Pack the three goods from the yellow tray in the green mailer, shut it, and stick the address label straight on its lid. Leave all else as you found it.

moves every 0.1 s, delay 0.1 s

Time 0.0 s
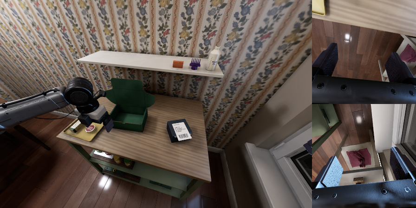C540 R658596296500600500597500475094e642568218 L441594323500600500597500475094e372560280

hold
R500497500 L500497500
R500490500e500491500 L500490500e500491500
R500482500e500482500 L500482500e500482500
R500477501e500477500 L500477501e500477500
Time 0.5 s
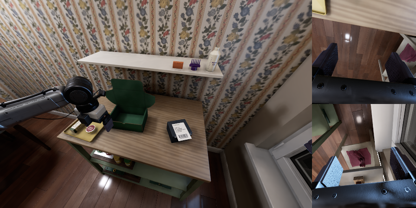C540 R658596296500600500597500475094e642567218 L441593323500600500597500475094e372560280

R500477500e500478500 L500477500e500478500
R500481500e500479500 L500480500e500479500
R500488500e500485499 L500488500e500485500
hold
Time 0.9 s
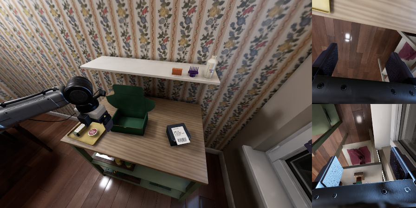C540 R658596296500600500597500475094e642567218 L441594323500600500597500475094e372560280

hold
hold
hold
hold
B503500504
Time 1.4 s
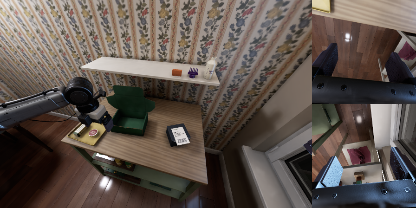C540 R658596296500600500597500475094e642567218 L441594323500600500597500475094e372560280

B513500517
B526500535
B535499546
B535498544
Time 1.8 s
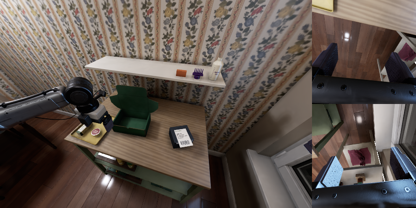C540 R658596296500600500597500475094e642567223 L441594322500600500597500476094e371560280

B525498531
B510499513
hold
hold
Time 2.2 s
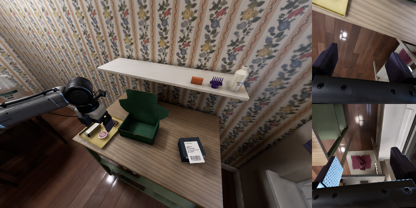C540 R658596296500600500597500475094e642567218 L441594323500600500597500475094e372560280

hold
hold
hold
hold
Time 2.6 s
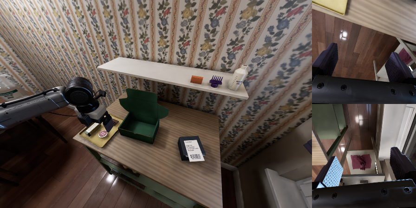C540 R658596296500600500597500475094e642567218 L441594323500600500597500475094e372560280

L493509506500505500484
L485518514500510500500
L477527520500515500500
L473532522500518500500
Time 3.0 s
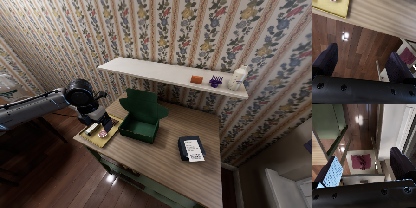C540 R658596296500600500597500475094e642567218 L436600328500600500593500463092e371563279

L471535524500519500500
L471535525500519500500
L471534525501519500500
L471534525501519500500
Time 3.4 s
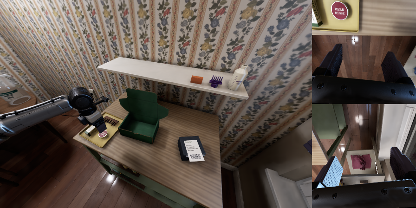C540 R658596296500600500597500475094e642567218 L423615338500600500579499438078e368569277

L471535525501519500500e502507503
L472533524500519501500
L477527520501516501500
L484520515501511500500
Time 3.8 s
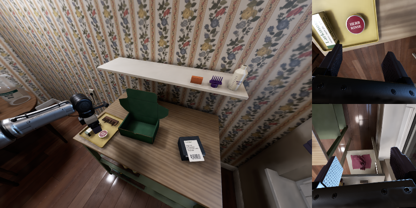C540 R658596296500600500597500475094e642568218 L411629348500600500560500420078e369573278

L491511508500506500500
L497503503500502500500
hold
hold
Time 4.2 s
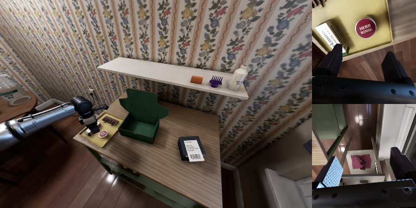C540 R658596296500600500597500475094e642567218 L409632350500600500555500417078e370574279

hold
hold
L502510501
L505521503
L508532504
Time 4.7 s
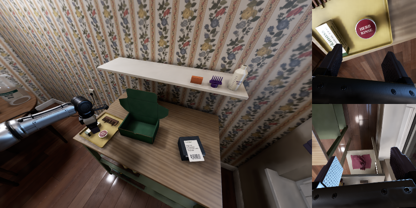C540 R658596296500600500597500475094e642567218 L410636350500600500556500417078e371576280

L508537505
L506536503
L503531502500500500472
L501524501
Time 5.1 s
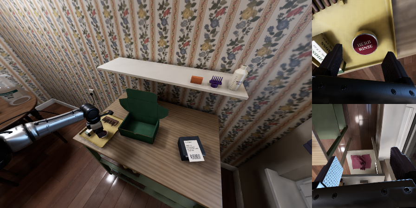C540 R658596296500600500597500475094e642567218 L413651352500600500556500417078e374581284

L500516500e504503504
L500508500
hold
hold
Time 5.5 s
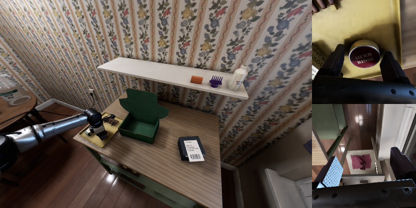C540 R658596296500600500597500475094e642567218 L413656352500600500556500417062e375582285

hold
hold
hold
L500487500500500500495
L500473500
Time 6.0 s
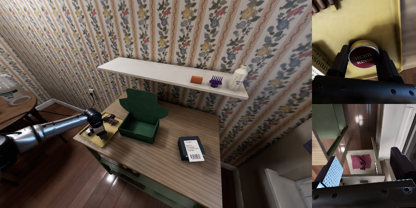C540 R658596296500600500597500475094e642567218 L413654352500600500556500417054e375581284

L503460500500502500500
L510455499500504500500
L525462497500508500500
Re500500501 L539475495500513500500e511489510
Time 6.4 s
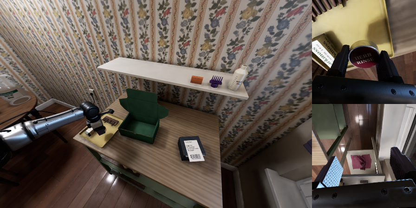C540 R658596296500600500597500475094e642567218 L416638352500600500552500415054e374576283

L549487494500516500500e518491516
L552494495500517500500
L552498497500518500500
L552499499500519500500
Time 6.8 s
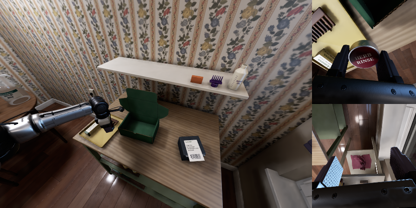C540 R658596296500600500597500475094e642567218 L439632349500600500527501404054e383573291

L553498503500518500500
L552498506500518499500e538499523
L551499509500518499500e541497522
L551498512500518500500
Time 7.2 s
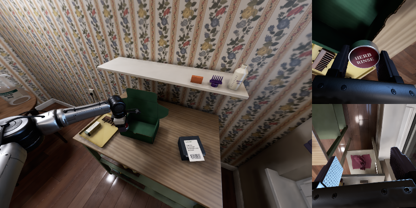C540 R658596296500600500597500475094e642567218 L459632351500600500503500400054e398573301

L551498513500517500500
L549498512500516500500
L539499510501514500500
L528499508501510500500
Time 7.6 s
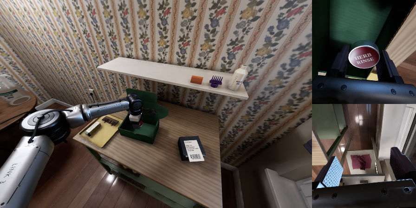C540 R658596296500600500597500475094e642567218 L480632357500600500479500402054e417574308

L514499504500505500500
L505499501
hold
hold
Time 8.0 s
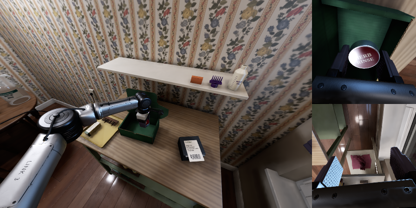C540 R658596296500600500597500475094e642567218 L485631358500600500472500404054e421575309

L500512501
L500524502500500499500
L500534501e503515500
L500538500e506515501
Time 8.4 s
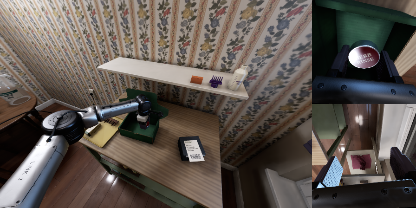C540 R658596296500600500597500475094e642567218 L485642359501600500472500404054e422579309

L500538500
L501533500
L500523500
L500514500500501500516
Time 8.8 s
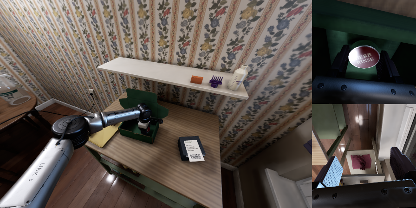C540 R658596296500600500597500475094e642567218 L485655359501600500472500404054e424586309

L500506501
hold
L500500500
hold
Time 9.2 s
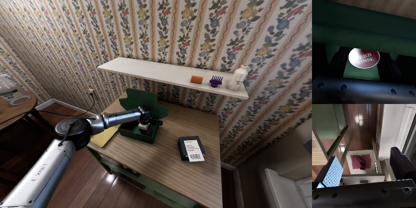C540 R658596296500600500597500475094e642567218 L485656359501600500471500404070e425587308

hold
hold
hold
L500486500
L500471500
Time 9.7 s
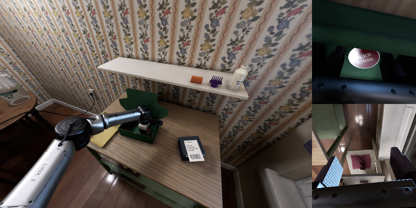C540 R658596296500600500597500475094e642567218 L486652359501600500471500404070e424586309

L499457501500499500500
L497452500500498500487e491473500
L487458500500494500500
L475471500500490501500
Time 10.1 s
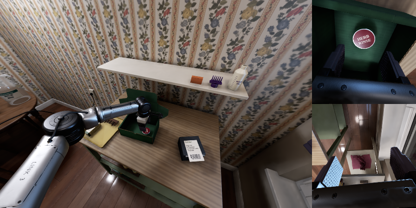C540 R658596296500600500597500475094e642567218 L482634359501600500477500403068e419576308

L465486500500485501500
L459496500500482500500
L456500500500482500500
L456500500500482500500e467497487
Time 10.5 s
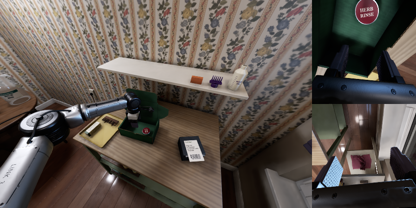C540 R658596296500600500597500475094e642567218 L467632359500600501499501400057e406575304

L456500500500481500500e469497487
L457500500500481500500e471497486
L456501500499481500500
L456500500499481500500
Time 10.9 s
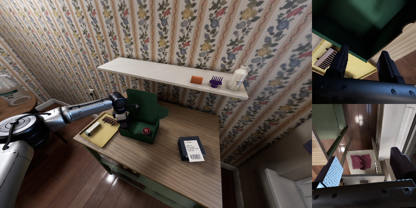C540 R658596296500600500597500475094e642567218 L445632358500600500531500405057e393573298

L456500500500481500500
L457500500500482500500
L456500500500482500500
L456500500500481500500e480498485
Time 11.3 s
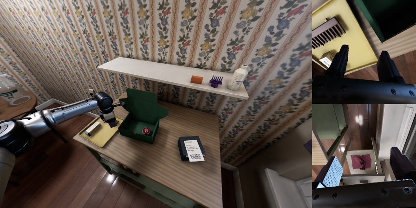C540 R658596296500600500597500475094e642567218 L429631358500600500552500415057e383574291

L456500500500481501500e482497486
L457500500500481501500
L456500500500481500500
L456500500500481500500
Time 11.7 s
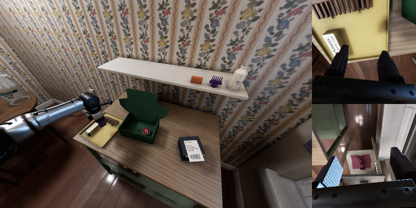C540 R658596296500600500597500475094e642567218 L410632358500600500574500433057e375574285

L457500500500482500500
L459500500500483500500
L465500500500485500500
L475500500500489501500
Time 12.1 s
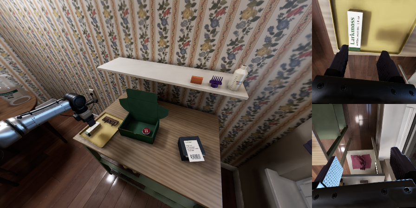C540 R658596296500600500597500475094e642567218 L392632358500600500590500456057e370575280

L487500500500494501500
L496500501
hold
hold
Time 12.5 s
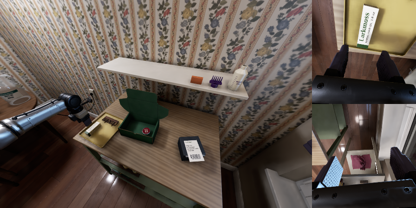C540 R658596296500600500597500475094e642567218 L389632358499600500591501459057e370575279

L502509503
L503519506500501499500e506502507
L505528508
L504531509
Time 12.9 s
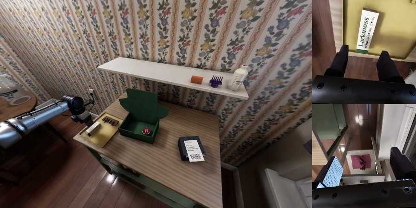C540 R658596296500600500597500475094e642567218 L391640361500600500591500458057e372576282

L503532506
L501528502500500500471
L501522501
L500515500
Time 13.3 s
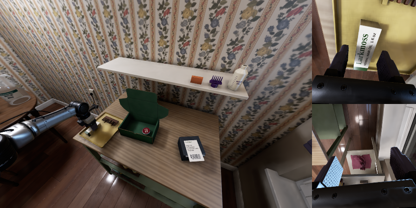C540 R658596296500600500597500475094e642567218 L391651362500600500591500458057e376581285

L500508500
hold
hold
hold
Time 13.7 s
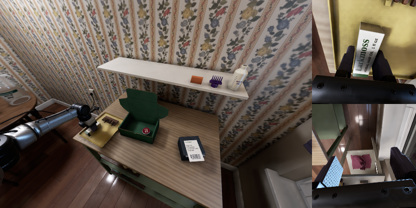C540 R658596296500600500597500475094e642567218 L391653362500600500591500458033e376582285

hold
hold
L500485500500500500495
L501469500
L504455501500503500500
